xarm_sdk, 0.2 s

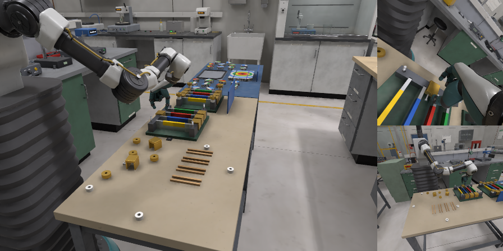R 405 -403 937, 0 -2 -100, 6 100 -1, 27, tips 15 17 124, 15 76 125, 6 43 72, -10 40 61, -21 39 56. Base. Camera -670 -809 1381, 88 22 -43, 24 -97 -1
arm.set_servo_cartesian([405.1, -403.4, 937.5, -179.1, 0.3, 176.4])
arm.set_gripper_position(243)
arm.move_thumb(14.8, 17.3, 124.2)
arm.move_index(15.3, 76.0, 125.5)
arm.move_middle(5.9, 43.4, 72.0)
arm.move_ring(-9.9, 40.4, 61.4)
arm.move_little(-21.4, 38.7, 56.4)
base.move(0.0, 0.0, 0.0)

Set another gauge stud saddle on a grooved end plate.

arm.set_servo_cartesian([404.9, -403.9, 964.8, -179.2, 0.2, 176.4])
arm.set_gripper_position(247)
arm.move_thumb(14.9, 17.1, 124.3)
arm.move_index(15.4, 76.1, 125.4)
arm.move_middle(5.7, 43.4, 73.9)
arm.move_ring(-9.9, 40.4, 63.0)
arm.move_little(-21.4, 39.7, 59.4)
base.move(0.1, 0.0, 0.0)
